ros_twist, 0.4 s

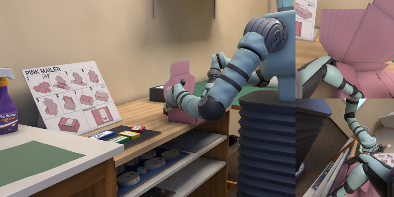R 341 -6 845, 1 0 -100, 7 100 0, 81, tips 13 -12 102, 18 88 105, 1 95 103. L 471 58 810, -11 -87 -49, -96 -4 29, 81, tips 19 9 104, 18 -87 105, 3 -81 106. Base. Camera -341 1596 1196, 52 -83 -19, -85 -53 0

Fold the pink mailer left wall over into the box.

right_twist: {linear: {x: 0.098, y: 0.083, z: 0.067}, angular: {x: -0.22, y: -0.13, z: 0.19}}
right_gripper: {position: 0.081}
right_thumb: {thumb_x: 0.000, thumb_y: 0.000, thumb_z: 0.000}
right_index: {index_x: 0.000, index_y: 0.000, index_z: 0.000}
right_middle: {middle_x: 0.007, middle_y: -0.009, middle_z: 0.005}
left_twist: {linear: {x: 0.000, y: -0.001, z: 0.000}, angular: {x: 0.00, y: 0.00, z: 0.00}}
left_gripper: {position: 0.060}
left_thumb: {thumb_x: 0.001, thumb_y: -0.013, thumb_z: 0.002}
left_index: {index_x: -0.001, index_y: 0.011, index_z: 0.003}
left_middle: {middle_x: 0.002, middle_y: 0.005, middle_z: 0.000}
cmd_vel: {linear: {x: 0.000, y: 0.000}, angular: {z: 0.000}}
